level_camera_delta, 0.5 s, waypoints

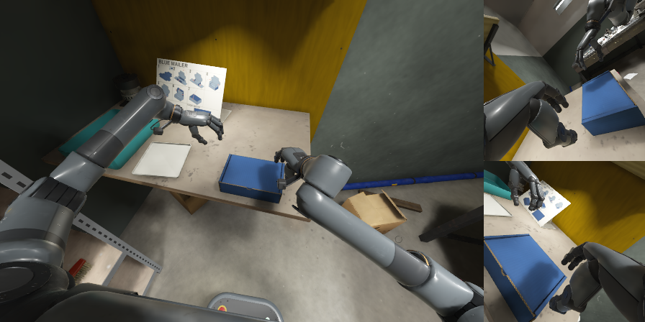R 137 456 369, -7 97 23, -13 -24 96, 67, tips 17 5 123, 27 89 125, 6 88 124, -16 89 121. L -114 441 514, 37 93 4, -92 38 -10, 47, tips 17 -15 124, 26 -78 125, 6 -78 124, -15 -79 121. Base. Head 8 48. Camera 1457, 0 74 67, 100 0 0

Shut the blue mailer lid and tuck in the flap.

R529490502503492497499t500500500i500500501m500500500r500500500 L502501500499500500499t500500500i500500499m500500500r500500500 B500500500
